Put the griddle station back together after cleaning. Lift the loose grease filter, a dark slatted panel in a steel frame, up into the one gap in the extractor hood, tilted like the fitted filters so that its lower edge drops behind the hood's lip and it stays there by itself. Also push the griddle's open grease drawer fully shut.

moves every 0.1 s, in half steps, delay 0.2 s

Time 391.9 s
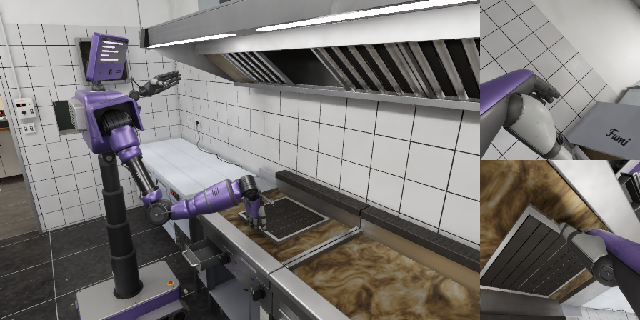C518 R544701642567525570453587514054t598682630i547753666m506770676r469754671l431711655e394679587 L362531873594484469476534409168t526518716i537318718m507317719r478316713l451319680e244670845

R528508524514512475500i502503496m505496505
R520512518514512471500i502504495m506496505
R515516517512512471500i501498504m507494507
R515520517514512471500i502496507m509493509
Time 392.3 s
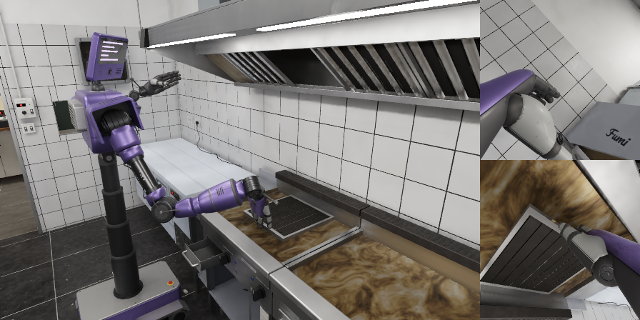C518 R551700647570520569457588519055t598682630i547753664m503773673r469754671l431711655e397678592 L362531873594484469476534409168t526518716i537318718m507317719r478316713l451319680e244670845

R516518519514512469500i502495507m510492509
Ri503494508m511491510
R506518524i505492510m513487515
Ri505491512m514488514
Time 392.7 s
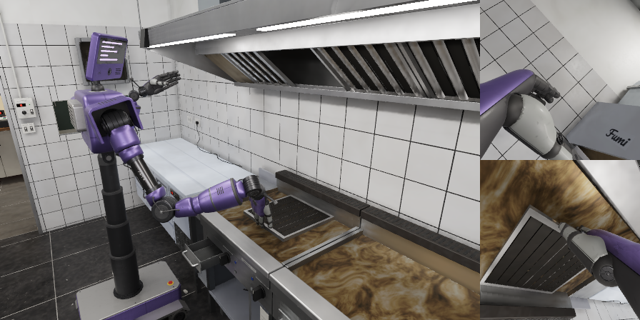C518 R553700646572521566456588520058t598682630i545755663m501775670r469754671l431711655e398678591 L362531873594484469476534409168t526518716i537318718m507317719r478316713l451319680e244670845

Rm515488515
R502510524i506493509m516487516
R500502524515502463500i507490512m516486517
R500488524517502461500i505488514m515483519
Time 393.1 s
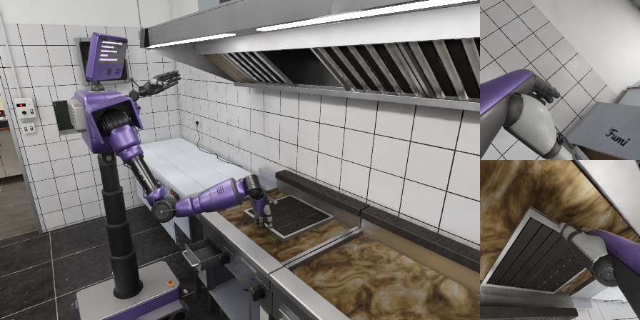C518 R553700646573521565456587521058t598682630i545756663m503776669r469754671l431711655e398678591 L361531873594484469476534409168t526518716i537318718m507317719r478316713l451319680e244670845

R500470520517502459500i503487515m513482520e448538552
R499450514518506454500i500486515m509481521e446538553
R505432508522508454500i497486515m505480521e446536549
R504422504526508452500i496485517m504479523e446534549
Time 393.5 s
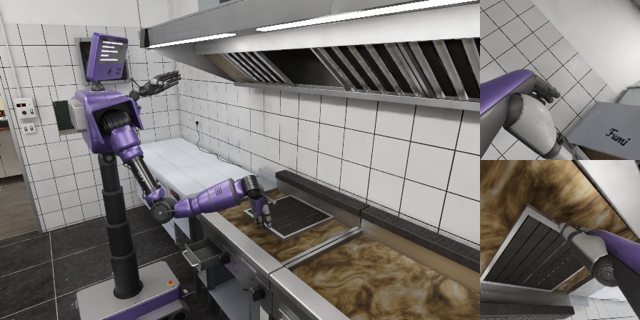C518 R550698647572518567458588521056t598682630i553755665m514773672r469754671l431711655e395680592 L362531873594484469476534409168t526518716i537318718m507317719r478316713l451319680e244670846

R504424502528508448500i495485517m503478523e442536553
R502430500530508443500i494485517m502477524e435540561
R500430498533508441500i494484517m502477523e433542570
R498430498535508439500m503476523e434544580
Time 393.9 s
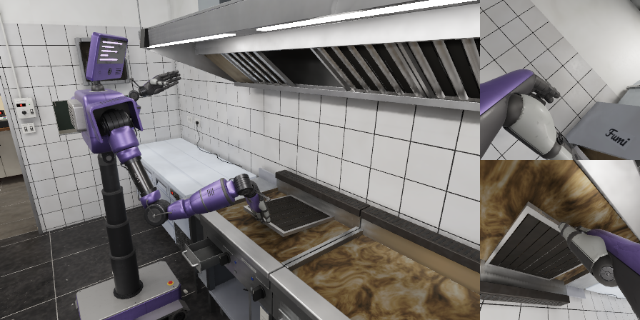C518 R546687645573506568468591525055t598682630i551754666m512773673r469754671l431711655e388683591 L362531873594484469476534409168t526518716i537318718m507317719r478316713l451319680e244670845

R498432496539510441500i497485516m505476523
R498436494541512440500i500486514
R497438492545512442500m510479520
R497440490548512444500i504489511m512481518e444532577
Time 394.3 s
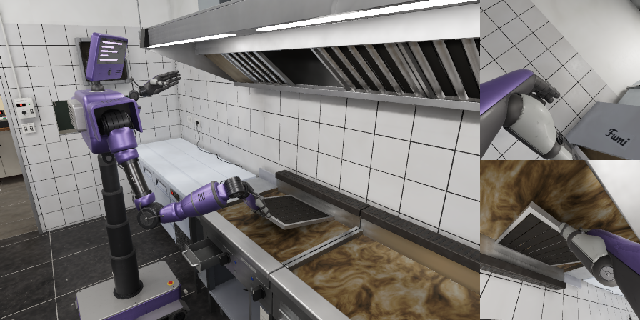C518 R540675641570489570484594530051t598682630i543750671m504767679r469754671l431711655e379686590 L362531873594484469476534409168t526518716i537318718m507317719r478316713l451319680e244670846

R497440488550512448500i506491510m514483516e452528572
R499444484552512452500i507492509m515485514e462528581
R499448482554510453500i508492507m515487512e472526580
R497456482550508454500i506493506m515488510e485524587
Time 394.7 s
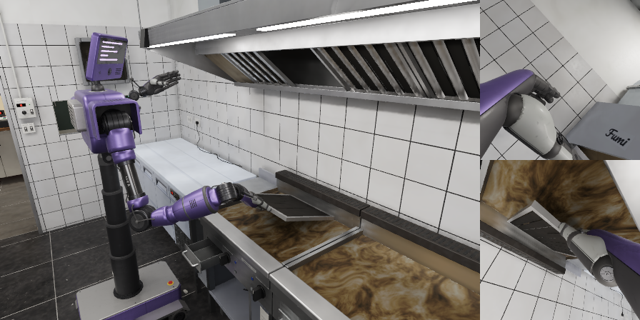C518 R533663638563469571504593537046t598682630i540746675m503761686r469754671l431711655e369688587 L362531872594483469476534409168t526518716i537318718m507317719r478316713l451319680e244670846

R494458480548508454500i505496503m513490508e496524597
R493460485542508452500m512496504e505522592
R493460487536508449500i501504496m507499501e517516581
R497460490530508451500i499506494m505502499e534510573
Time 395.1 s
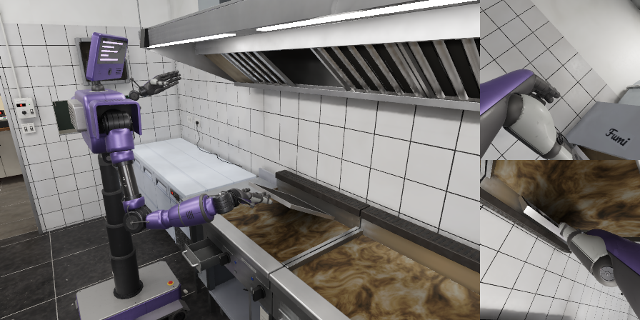C518 R529653634555444562518580557037t598682630i549736684m512752694r469754671l431711655e363690587 L362531873594484469476534409168t526518716i537318718m507317719r478316713l451319680e244670845

R506462496527508458500i498512488m504503497e550504578
R514466505521506464500i497511489m503503497
R523474512516506473500m502503497
R530488518511504483500m501503496
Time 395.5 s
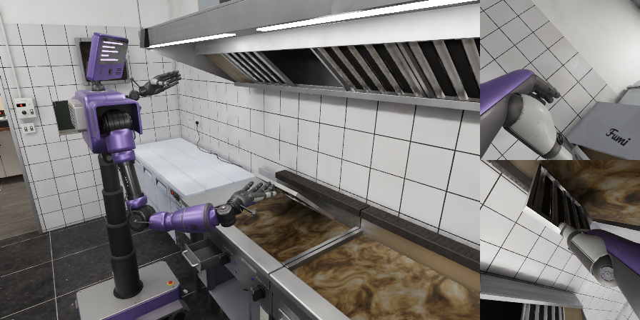C518 R528644632537421548537560570043t598682630i549743677m515758690r469754671l431711655e365691596 L362531873594484469476534409168t526518716i537318718m507317719r478316713l451319680e244670846

R532502522507504491500m500504495
R532512522m498507492
R528514518m497508491
R517508511m497508491
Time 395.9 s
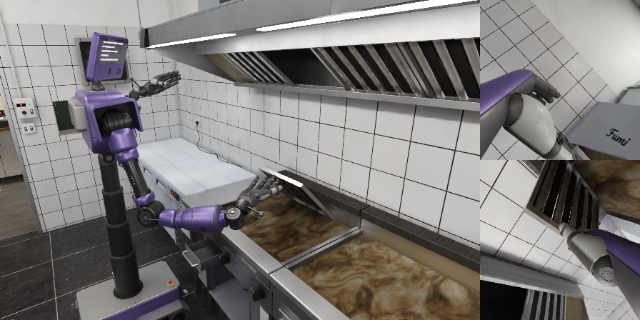C518 R534642636527414542544550574049t598682630i547751670m514763684r469754671l431711655e377690605 L362531873594484469476534409168t526518716i537318718m507317719r478316713l451319680e244670845

R509504507m498506493
R504500502m498503497
R500498500502502500500m498500499
R498496500i502500500m499498502
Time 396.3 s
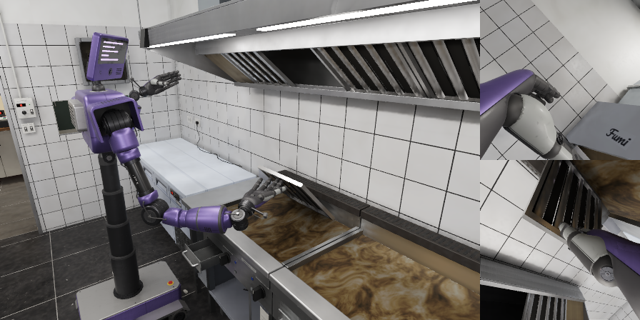C518 R538645639527414542545550574054t598682630i545751669m509772674r469754671l431711655e379689606 L362531873594484469476534409168t526518716i537318718m507317719r478316713l451319680e244670845

Rm500497504
Ri503499500m500497504
R498496500504502496500i503499501m500497504
R498498504504506496500i503499501
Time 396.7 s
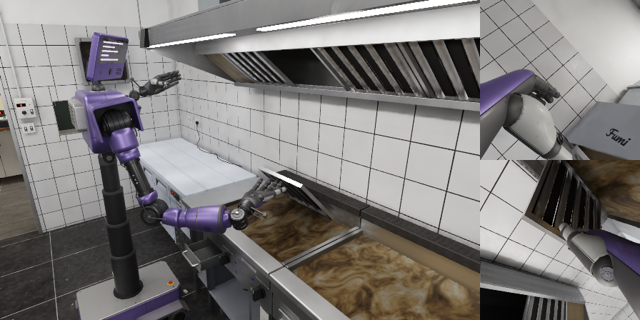C518 R538645639529414543544552573054t598682630i545752669m508771675r469754671l431711655e378689605 L362531873594484469476534409168t526518716i537318718m507317719r478316713l451319680e244670845

R497504508504510496500m500497504e506502526
R496514520504520496500e486508531
R492524531504528496500e469514543
R491532539504534496500e458516556
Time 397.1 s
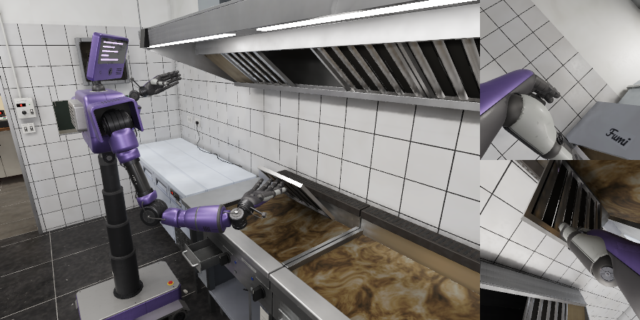C518 R538646640531415542547552571052t598682630i548751669m506769678r469754671l431711655e374691606 L362532873594484469476534409168t526518716i537318718m507317719r478316713l451319680e244670845

R491536543504536498500i499500500m503498501e457516562
R491534541504534498500i498500500e465512567
R491530537504530498500m503499501e478506570
R494520527504522498500m503498502e493500565
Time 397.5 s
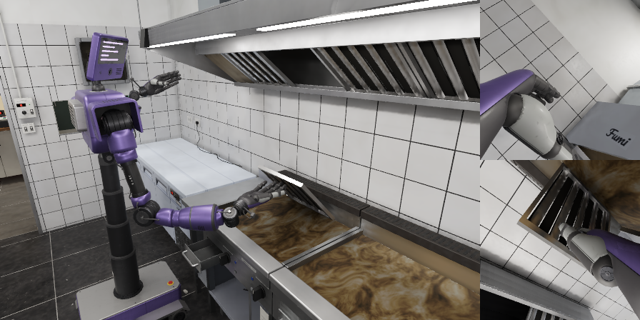C518 R538654648538414535564552557051t598682630i548751669m506767679r469754671l431711655e361695615 L362532873594484469476534409168t526518716i537318718m507317719r478316713l451319680e244670846

R495512516504514500500e509498557
R498502506m502499502
hold
Rm501499502
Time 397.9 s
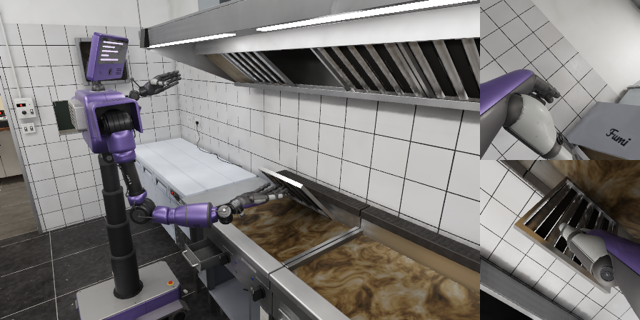C518 R537659653544415529571553547051t598682630i547751670m509767680r469754671l431711655e355696623 L362532873594484469476534409168t526518716i537318718m507317719r478316713l451319680e244670845

Rm500499502
Rt500500501m498500500
Rt521486506i499495506m498498502r500499500
Rt546443529i495481517m498484512r502496503l500505495
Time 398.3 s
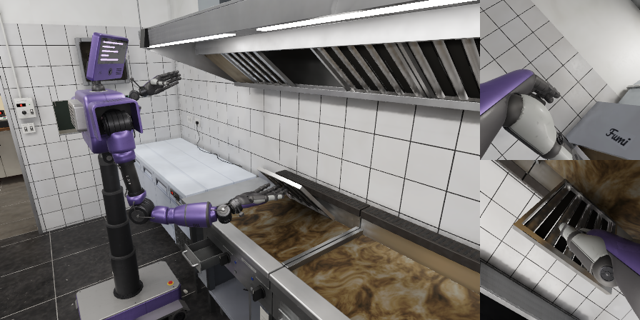C518 R537659653545416529570554547052t598682630i547751670m509768679r469754671l431711655e355696622 L362531873594484469476534409168t526518716i537318718m507317719r478316713l451319680e244670845

Rt536391557i492466526m499462522r505479516l506503498
Rt482352570i492470522m499446524r507470520l514496505
Rt407342547i495476514m500452515r507469517l517491510
R498488498505500494500t396386516m500471506r504475509l512494507
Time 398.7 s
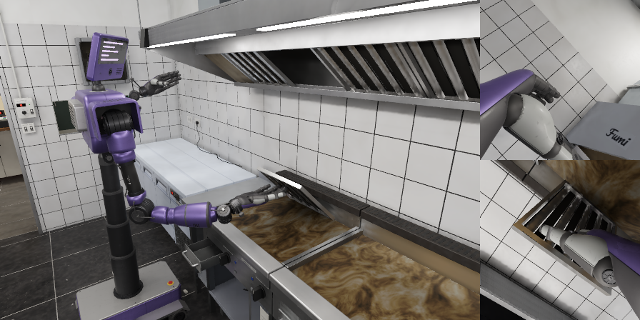C518 R537660653545416530570554546108t642601675i540724692m507746692r473739682l435714652e355696622 L363532873594484469476534409168t526518716i537318718m507317719r478316713l451319680e244670845

Rt428439494m500485502l506495505
Rt469475490m499490502l505498502
Rt489491492
R498492498
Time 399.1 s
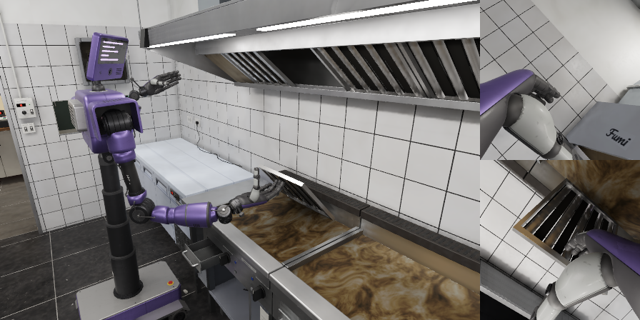C518 R537659653544415529571553546168t538465709i537707701m507709701r478709695l447705662e355696623 L362532873594484469476534409168t526518716i537318718m507317719r478316713l451319680e244670845

Rt522498498
Rt518498499
Rt517499499
Rt517499498
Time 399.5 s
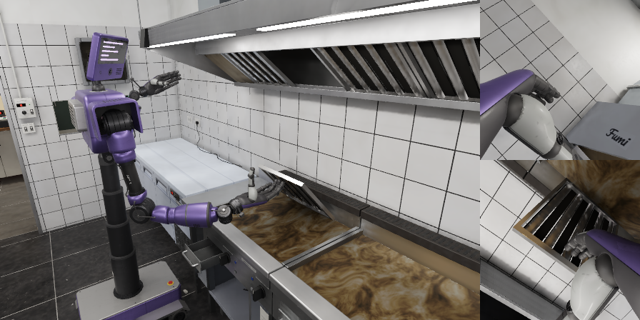C518 R537659653544415529571552547168t532456701i537707701m507704702r478708696l451703663e356696623 L362532873594484469476534409168t526518716i537318718m507317719r478316713l451319680e244670845

Rt516499498
Rt516499498
Rt516500497
Rt516500496
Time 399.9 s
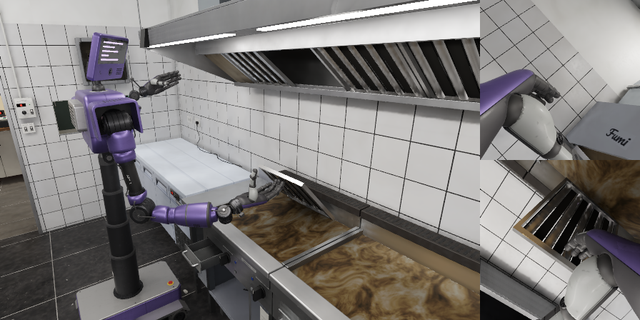C518 R537659653544415529571552547168t559454699i537707701m507704702r478708696l451703663e356695623 L362532873594484469476534409168t526518716i537318718m507317719r478316713l451319680e244670845

Rt517500496
Rt516500496
Rt516500495
Rt517501494
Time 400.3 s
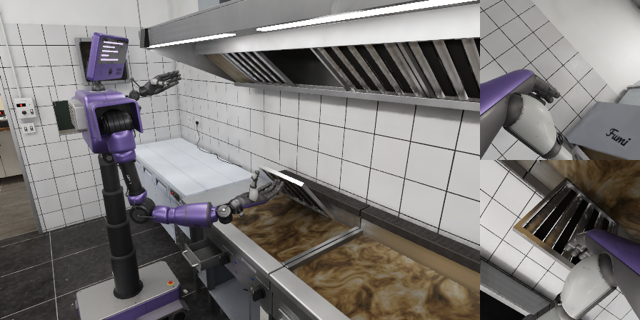C518 R537659653544415529571552547168t579454695i537707701m507704702r478708696l451703663e356695623 L362532873594484469476534409168t526518716i537318718m507317719r478316713l451319680e244670845

Rt517502493
Rt505499500
Rt506515508
Rt507525511
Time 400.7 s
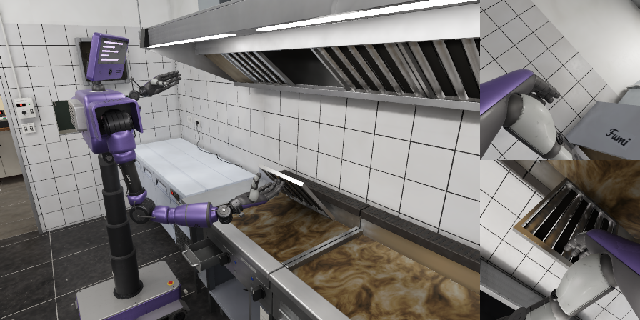C518 R537659653544415529571552547168t603456687i537707701m507704702r478708696l451703663e356695623 L362532873594484469476534409168t526518716i537318718m507317719r478316713l451319680e244670845

Rt505516507
Rt505523507
Rt504531508
Rt504530507
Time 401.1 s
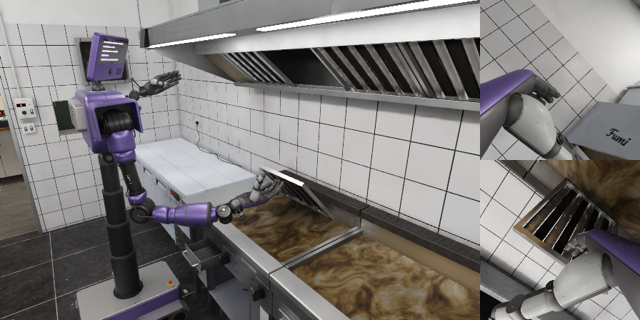C518 R537659653544415529571552547168t609475698i537707701m507704702r478708696l451703663e356695623 L362532873594484469476534409168t526518716i537318718m507317719r478316713l451319680e244670845

Rt503530505
Rt504531502
Rt505528500
Rt507519498
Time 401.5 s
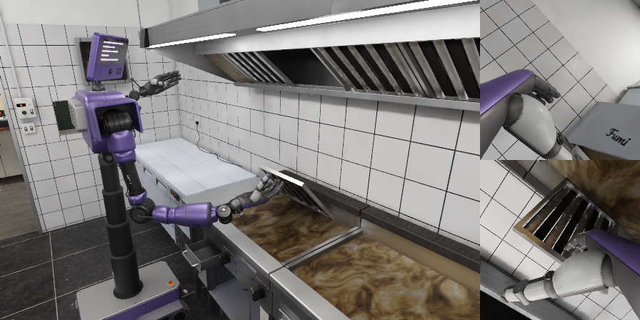C518 R537659653544415529571552547168t613508706i537707701m507704702r478708696l451703663e356695623 L362532873594484469476534409168t526518716i537318718m507317719r478316713l451319680e244670845

Rt508509496
Rt509505495
Rt514483491
Rt512498492
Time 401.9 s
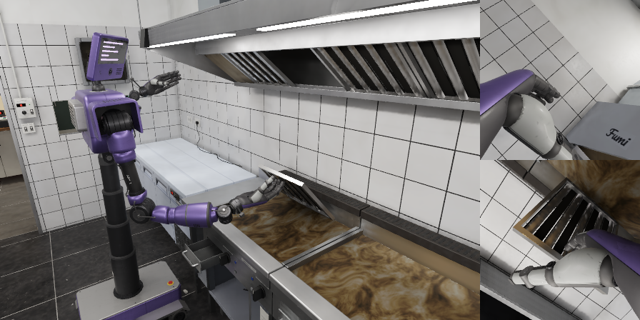C518 R537659653544415529571552547143t622537704i537707701m507704702r478708696l451703663e356695623 L362532873594484469476534409168t526518716i537318718m507317719r478316713l451319680e244670845

Rt511498492
Rt510503493
Rt505512497
Rt505511497
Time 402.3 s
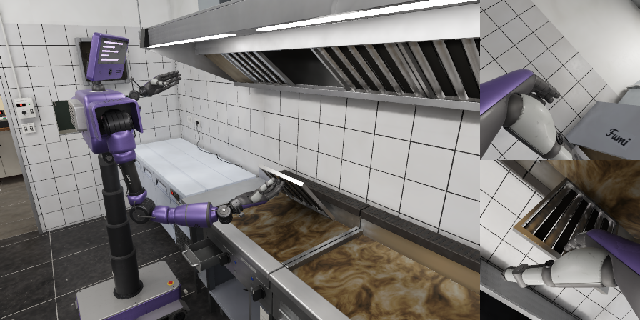C518 R537659653544415529571552547146t638533694i537707701m507704702r478708696l451703663e356695623 L362532873594484469476534409168t526518716i537318718m507317719r478316713l451319680e244670845

Rt507509495
Rt509505493
Rt509504492l500501499
Rt509508491l501501499
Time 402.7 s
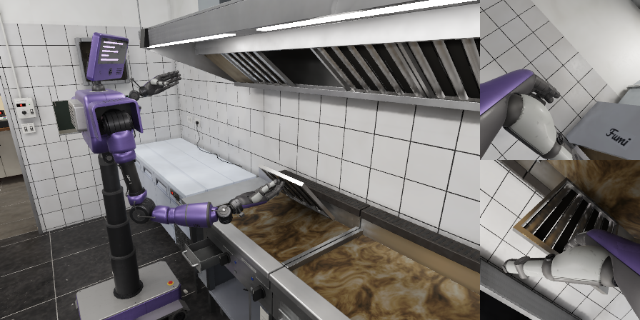C518 R537659653544415529571552547137t646543689i537707701m507704702r478708696l451703663e356695623 L362532873594484469476534409168t526518716i537318718m507317719r478316713l451319680e244670845

Rt510509490l503501499
Rt512511487
Rt512511486
Rt513501484
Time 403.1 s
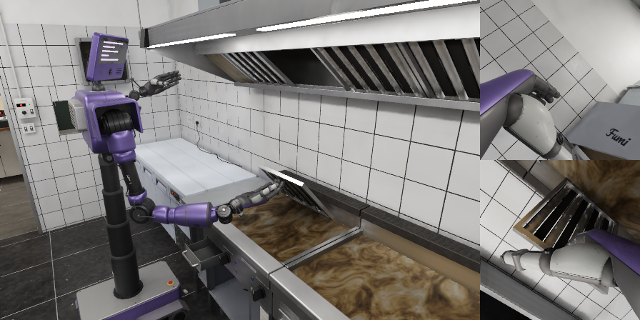C518 R537659653544415529571552547128t658551677i537707701m507704702r478708696l446704663e356695623 L362532873594484469476534409168t526518716i537318718m507317719r478316713l451319680e244670845

Rt513503482
Rt514500481
Rt506519487
Rt501521490
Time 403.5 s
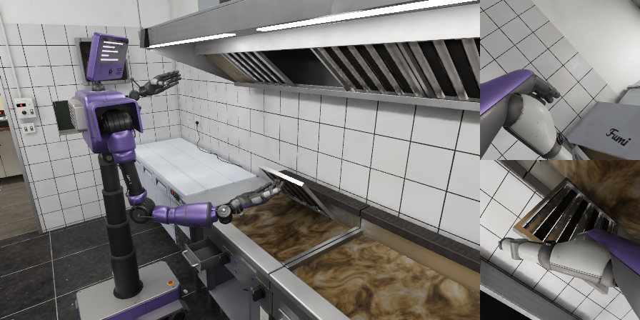C518 R537659653544415529571552547120t677560654i537707701m507704702r478708696l446704662e356695623 L362532873594484469476534409168t526518716i537318718m507317719r478316713l451319680e244670845

Rt500518492
Rt503507492
Rt501506494
Rt501505495
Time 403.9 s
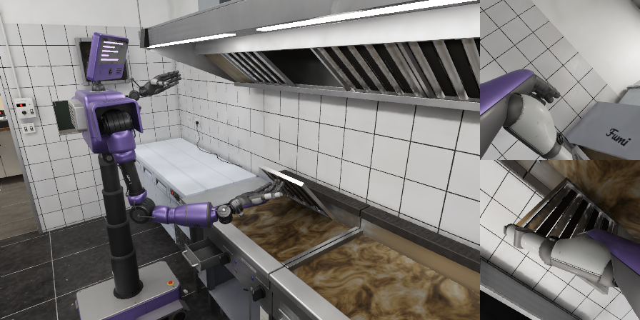C518 R537659653544415529571552547099t682580641i537707701m507704702r478708696l446704662e356695623 L362532873594484469476534409168t526518716i537318718m507317719r478316713l451319680e244670845

Rt501504496
Rt500503497
Rt500503497
Rt500502498
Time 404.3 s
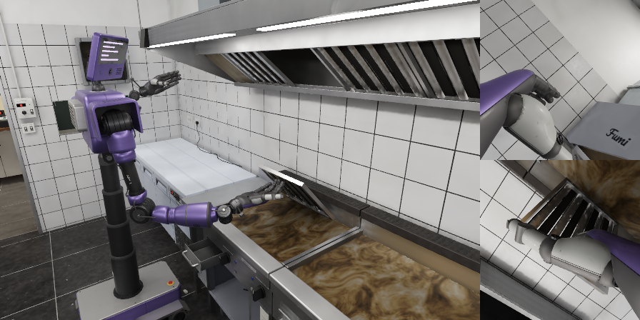C518 R537659653544415529571552547094t684586634i537707701m507704702r478708696l446704662e356695623 L362532873594484469476534409168t526518716i537318718m507317719r478316713l451319680e244670845

Rt503494494
hold
Rt506489496
Rt494513502
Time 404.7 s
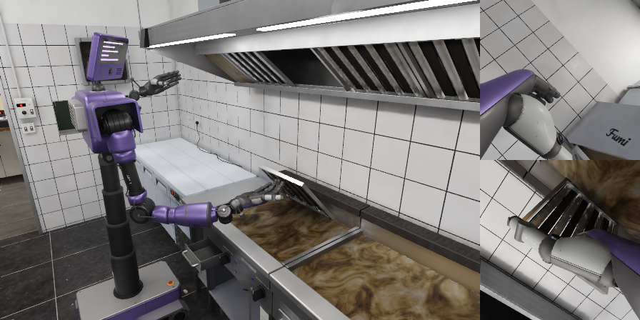C518 R537659653544415529571552547094t686586628i537707701m507704702r478708696l446704662e356695623 L362532873594484469476534409168t526518716i537318718m507317719r478316713l451319680e244670845

hold
Rt494513502
Rt498505500
hold
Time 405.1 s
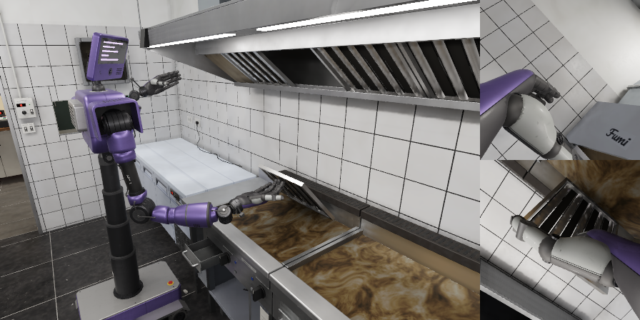C518 R537659653544415529571552547085t682595629i537707701m507704702r478708696l446704662e356695623 L362532873594484469476534409168t526518716i537318718m507317719r478316713l451319680e244670845

Rt500501499
hold
Rt501499499
Rt501499499
Rt502498499
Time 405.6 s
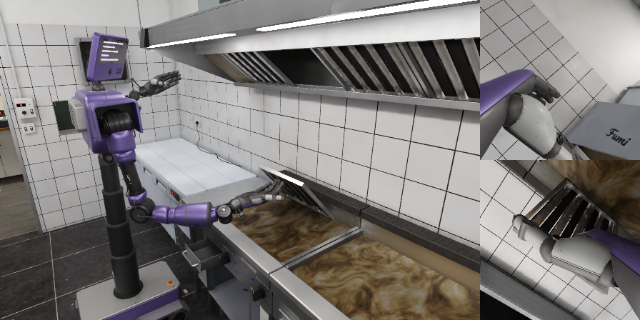C518 R537659653544415529571552547083t682597627i537707701m506704702r478708696l446704662e356695623 L362532873594484469476534409168t526518716i537318718m507317719r478316713l451319680e244670845

Rt502498499
R504502502t503497499
R511510507502500498500t503495499
R521524514498500502500t504495498
R532538522496500506500t504494498
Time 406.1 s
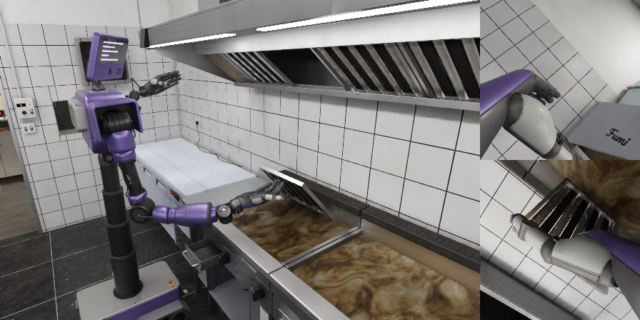C518 R537659653544415529571552547085t684594626i537707701m506703702r478708696l446704662e356695623 L362531873594484469476534409168t526518716i537318718m507317719r478316713l451319680e244670845

R540550527497500508500t504495498
R547556532495500510500t503495498
R549558534495502510500t503497498
R549554534493502511500t502498498
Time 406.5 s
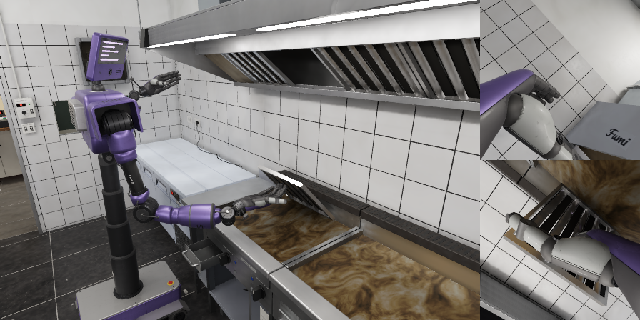C518 R545669658548418532568557545091t690586624i537707701m507700703r478708696l446704662e364694624 L362531873594484469476534409168t526518716i537318718m507317719r478316713l451319680e244670845

R549550534493500513500
R549544534493500515500t501500499
R551538536493500515500t501501499
R551532536491500515500
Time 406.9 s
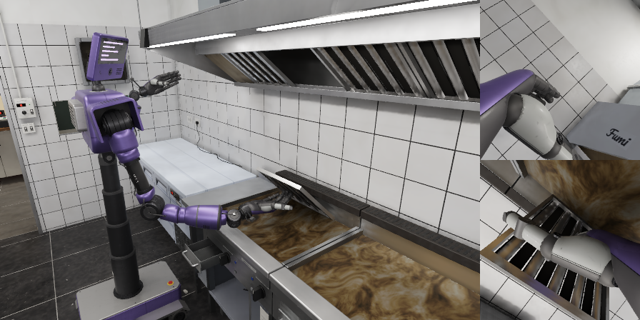C518 R556682666554424536564565542094t692584621i537707701m507701702r478708696l446704662e373692625 L362532873594484469476534409168t526518716i537318718m507317719r478316713l451319680e244670845

R553528536491500515500t501500498
R553526534493502513500t502499496
R547522530495502510500
R540516525497500510500
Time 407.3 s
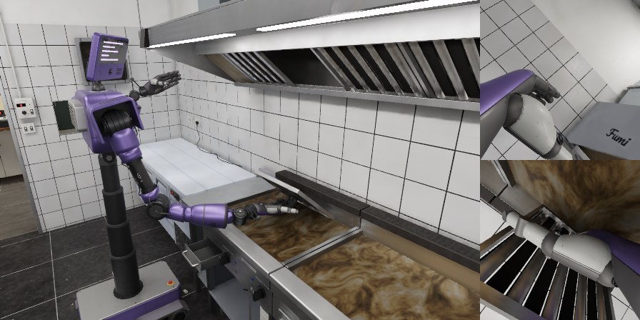C518 R566691673561432541556574537094t693585620i537707701m506703701r478708696l446704662e379690623 L362532873594484469476534409168t526518716i537318718m507317719r478316713l451319680e244670845

R527500514501500508500t500501499
R514484503502500504500t500501499m500495503
R504464496506500500500t500501499e536484495
R501452492t500501499e532486503
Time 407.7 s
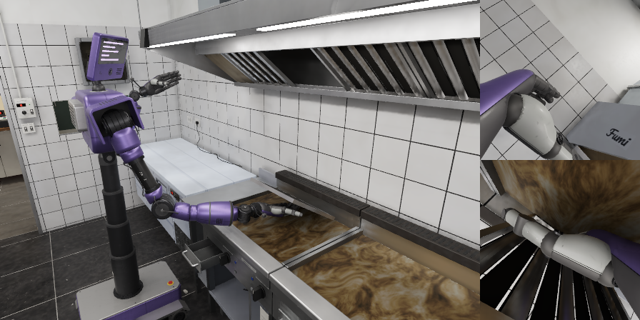C518 R574699678569442544548582532098t695584617i537708701m506708699r478708696l446704662e386687618 L363532873594484469476534409168t526518716i537318718m507317719r478316713l451319680e244670845

R505438488511498493500t500501499e528490526
R507430487511498491500t500501499e528494544
R507432489513498489500t502498498e526496554
R507440489t503495497e523496560
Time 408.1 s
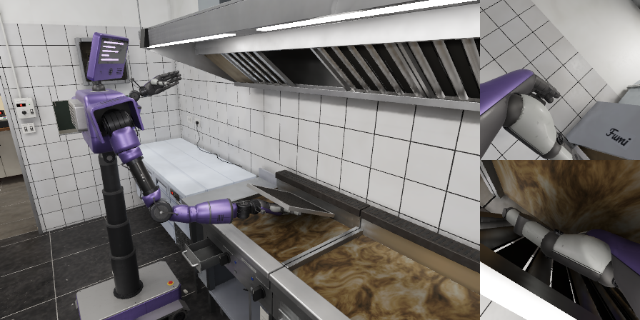C518 R573694678571445545545584531099t695586615i537711699m507711699r478709695l446704662e386686603 L363532873594484469476534409168t526518716i537318718m507317719r478316713l451319680e244670845

R509450489t503496496e522500568
R509454491t502498496
hold
Rt501499497
